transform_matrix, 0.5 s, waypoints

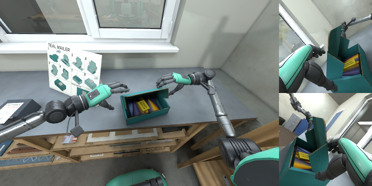R 488 -235 908, 10 65 -75, 12 74 66, 79, tips 16 -1 124, 21 93 125, 4 94 125, -13 95 122, -27 96 107. L 452 8 925, 33 -59 -74, -32 67 -67, 96, tips 16 12 123, 21 -104 125, 4 -106 126, -12 -105 122, -28 -104 102. Base. Head -12 36. Camera 157 -17 1257, 68 -16 -72, -20 -98 3
right matrix: -0.988 0.120 0.097 0.488 0.154 0.742 0.652 -0.235 0.006 0.659 -0.752 0.908; gripper: 0.079; thumb: 0.016 -0.001 0.124; index: 0.021 0.093 0.125; middle: 0.004 0.094 0.125; ring: -0.013 0.095 0.122; little: -0.027 0.096 0.107
left matrix: -0.889 -0.319 0.329 0.452 -0.457 0.670 -0.585 0.008 -0.034 -0.670 -0.741 0.925; gripper: 0.096; thumb: 0.016 0.012 0.123; index: 0.021 -0.104 0.125; middle: 0.004 -0.106 0.126; ring: -0.012 -0.105 0.122; little: -0.028 -0.104 0.102
base: 0.000 0.000 0.000
head: -0.202 0.633

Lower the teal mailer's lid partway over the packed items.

right matrix: -0.982 0.188 -0.026 0.546 0.154 0.871 0.466 -0.221 0.110 0.454 -0.884 0.908; index: 0.020 0.092 0.126; ring: -0.013 0.094 0.122; little: -0.027 0.095 0.107
left matrix: -0.748 -0.557 0.360 0.487 -0.663 0.618 -0.422 0.014 0.013 -0.555 -0.832 0.972; thumb: 0.015 0.013 0.123; index: 0.021 -0.106 0.124; middle: 0.004 -0.106 0.125; ring: -0.012 -0.107 0.122; little: -0.028 -0.105 0.102
